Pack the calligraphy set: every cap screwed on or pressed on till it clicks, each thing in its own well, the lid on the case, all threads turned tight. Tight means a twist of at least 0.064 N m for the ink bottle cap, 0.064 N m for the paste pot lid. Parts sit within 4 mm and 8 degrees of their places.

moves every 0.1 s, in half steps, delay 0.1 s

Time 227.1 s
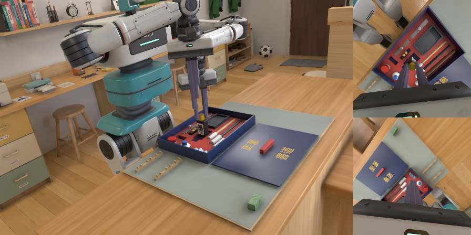C524 R505583465499600500400499510000e437532438 L508620505500600500599500512023e555552564

L500502500500580500500
L500502500500554500500
L500500500500526500500
hold
L500500500
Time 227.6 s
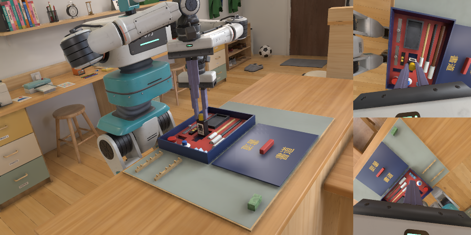C524 R505583465499600500400499510000e437532438 L508620505500600500593500462022e555551564

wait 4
R500500500500500500540 L500500500500502500510
R500500500500500500540 L500500500500502500506
R500500500500500500540
R500500500500500500540
R500500500500500500531
hold
hold
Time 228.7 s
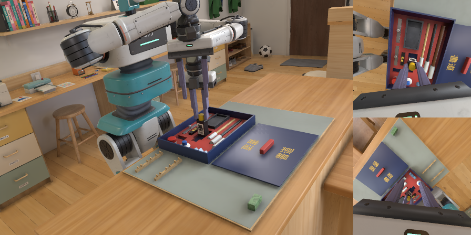C524 R505583465499600500400499510056e437532438 L508620505500600500592500462028e555551564

hold
R500502503502502499500 L500496500
R500504507505504496500 L500490500
R502508516507508492500 L504480505e504484505
R502514526510512490500 L510472510e507476510
R501520536516516488500 L519468519
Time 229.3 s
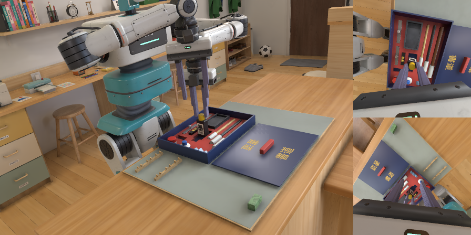C524 R505584467503600503401503514056e435533437 L509617506500600500592500462028e555550564

R502524540519520486500 L531468529
R505524544521520485500 L538470535
R501528546524520485500 L538480539
R503530545524522485500 L532486531
R503532545523522488500 L523492521
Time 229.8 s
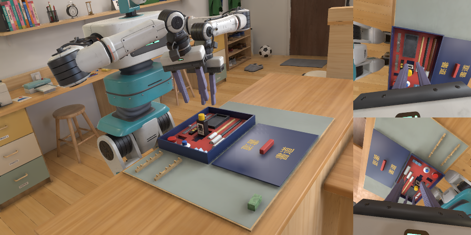C524 R506592479519596520407511534056e427541434 L518610514500600499592500462028e560545575

R503532545525520490500 L513496511
R503532545526518488500 L505498504
R502532543526518488500
R500534544526518488500
R500536544527518490500
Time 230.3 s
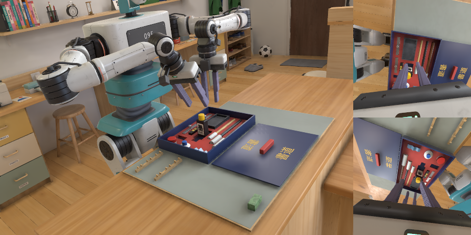C524 R506601491535586537416511554056e418552433 L520609516500600500592500462028e561545579

R502536543529518492500
R502534540527516493500
R501530536522514494500
R500524527516510495500
R500516517512506496500
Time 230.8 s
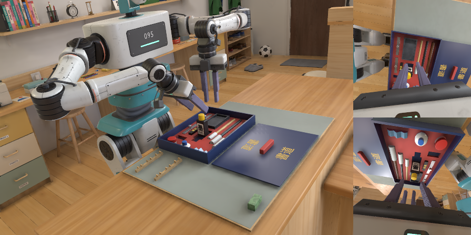C524 R507610502547573549426502567056e409562434 L520609516500600500592500462028e561545579

R500508507
R500504503503500500500
hold
R500500500500500500500
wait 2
R500502500
